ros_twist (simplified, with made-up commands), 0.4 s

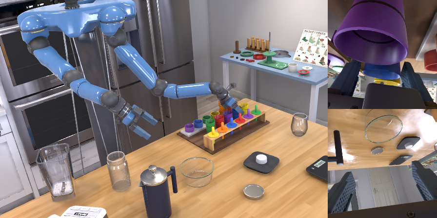R 603 390 287, 13 73 -67, -95 27 12, 94. L 108 856 83, -23 57 -79, -93 -38 0, 68. Base. Camera 1955 546 1049, -89 -6 -44, -1 99 -11

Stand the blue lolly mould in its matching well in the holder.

right_twist: {linear: {x: 0.000, y: 0.000, z: 0.000}, angular: {x: 0.00, y: 0.00, z: 0.00}}
right_gripper: {position: 0.094}
left_twist: {linear: {x: 0.001, y: 0.000, z: -0.001}, angular: {x: 0.00, y: 0.00, z: 0.00}}
left_gripper: {position: 0.041}
cmd_vel: {linear: {x: 0.000, y: 0.000}, angular: {z: 0.000}}
